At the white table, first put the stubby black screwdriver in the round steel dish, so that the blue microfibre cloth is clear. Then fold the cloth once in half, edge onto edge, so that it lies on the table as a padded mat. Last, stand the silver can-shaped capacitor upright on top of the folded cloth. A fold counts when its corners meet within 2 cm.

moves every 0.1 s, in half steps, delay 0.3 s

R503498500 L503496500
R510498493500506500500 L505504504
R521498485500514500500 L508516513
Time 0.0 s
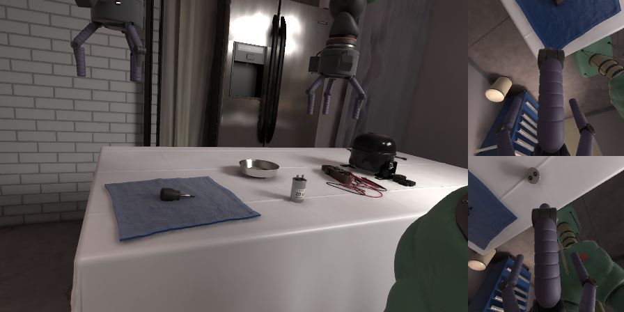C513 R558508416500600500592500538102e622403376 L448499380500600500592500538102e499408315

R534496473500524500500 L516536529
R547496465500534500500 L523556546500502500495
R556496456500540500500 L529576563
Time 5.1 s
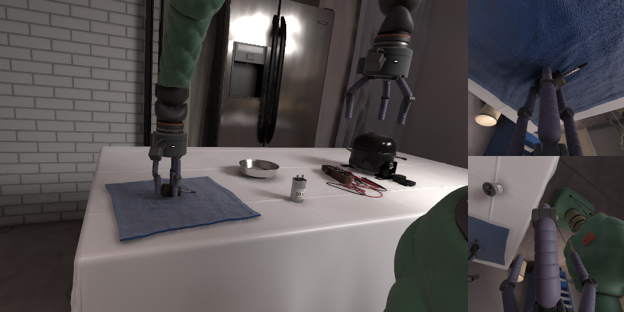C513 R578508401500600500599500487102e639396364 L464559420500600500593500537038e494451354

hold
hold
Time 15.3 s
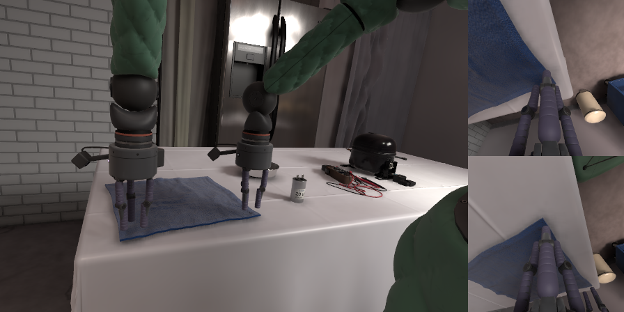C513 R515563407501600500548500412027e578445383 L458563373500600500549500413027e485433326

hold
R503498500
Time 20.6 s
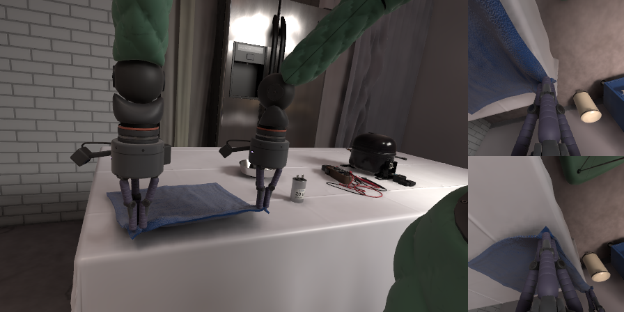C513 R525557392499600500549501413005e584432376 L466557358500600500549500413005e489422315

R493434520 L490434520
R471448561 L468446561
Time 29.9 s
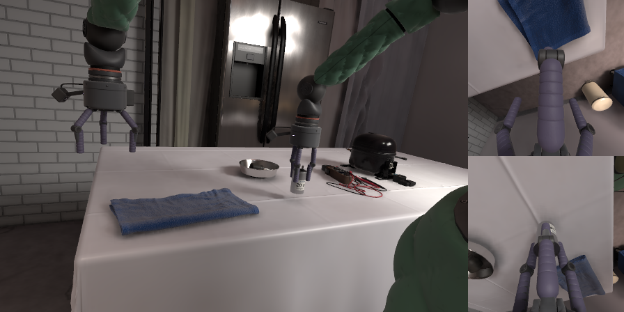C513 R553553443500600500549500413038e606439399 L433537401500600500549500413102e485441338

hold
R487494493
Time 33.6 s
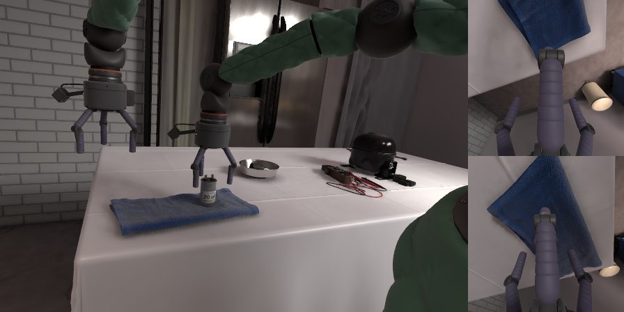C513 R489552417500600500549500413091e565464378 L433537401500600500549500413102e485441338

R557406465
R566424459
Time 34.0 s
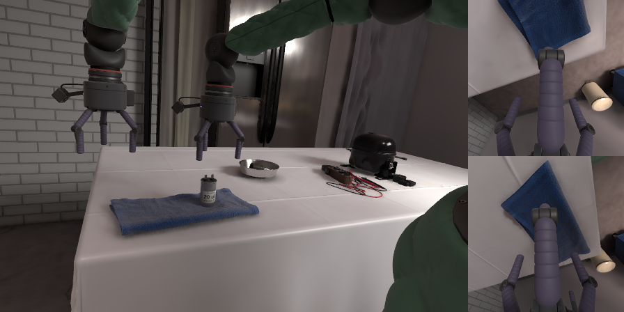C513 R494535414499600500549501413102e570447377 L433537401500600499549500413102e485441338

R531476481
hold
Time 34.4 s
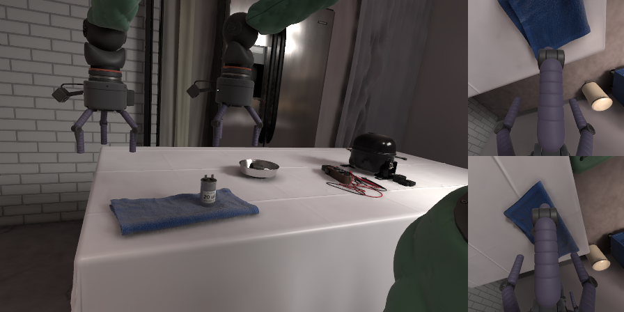C513 R502528409499600500549501413102e577434376 L433537401500600500549500413102e485441338

R504496498
hold
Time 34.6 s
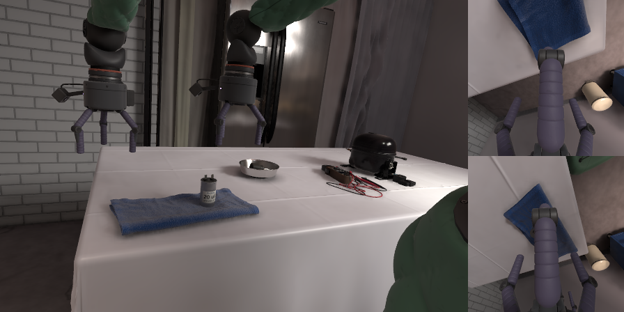C513 R502528409499600500549500413102e578434376 L433537401500600500549500413102e485441338

hold
hold
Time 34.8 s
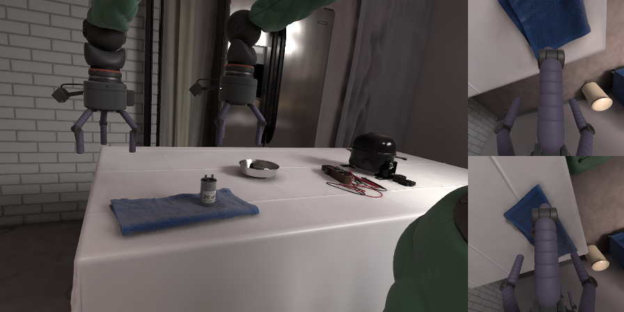C513 R502528409499600500549500413102e578434376 L433537401500600500549500413102e485441338

hold
hold
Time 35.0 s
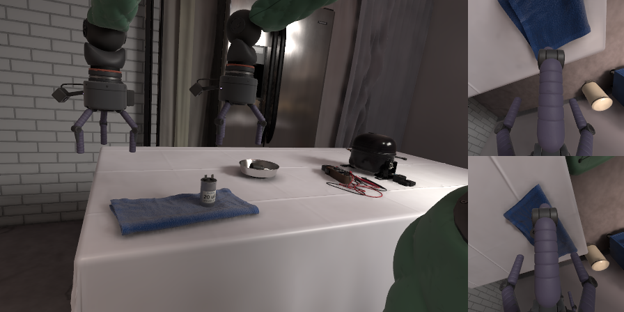C513 R502528409499600500549500413102e578434376 L433537401500600500549500413102e485441338

hold
hold
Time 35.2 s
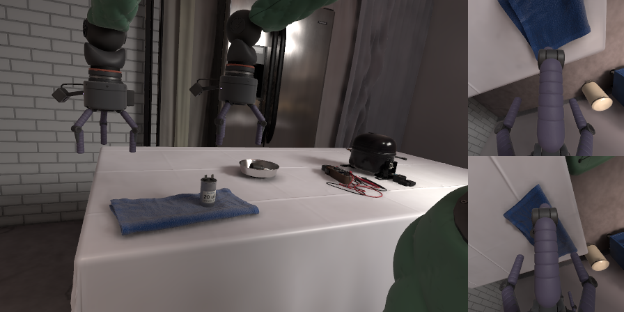C513 R502528409499600500549500413102e578434376 L433537401500600500549500413102e485441338

hold
hold
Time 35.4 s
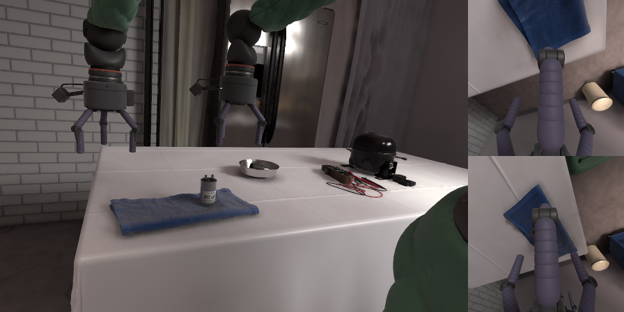C513 R502528409499600500549500413102e578434376 L433537401500600500549500413102e485441338

done
